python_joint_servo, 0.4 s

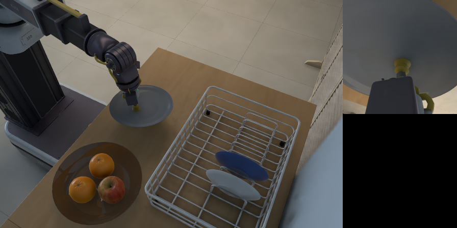R joints 12 92 73 91 -1 -80 42, 717 -142 90, 19 -5 -98, -80 -59 -12, 0. Torso joints 610. Camera 1085 -587 809, -29 53 -80, 88 48 0
arm.servo_j([0.206, 1.601, 0.073, 0.091, -0.015, -1.403, 0.736])
arm.gripper.move(0.000)
torso.move(0.610)

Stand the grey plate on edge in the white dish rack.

arm.servo_j([0.205, 1.611, 0.073, 0.091, -0.017, -1.404, 0.729])
